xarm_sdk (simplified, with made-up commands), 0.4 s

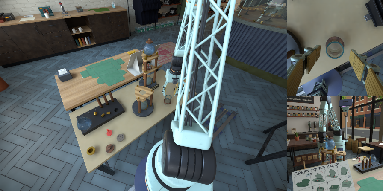R 423 -426 867, 0 0 -100, -62 -79 0, 83. Base. Camera 43 162 1581, 53 -40 -75, -60 -80 0
arm.set_servo_cartesian([423.5, -426.1, 866.8, 179.9, 0.3, -38.1])
arm.set_gripper_position(400)
base.move(0.0, 0.0, 0.0)

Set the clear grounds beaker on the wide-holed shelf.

arm.set_servo_cartesian([423.5, -426.1, 860.8, 179.9, 0.1, -38.0])
base.move(0.1, 0.0, 0.0)
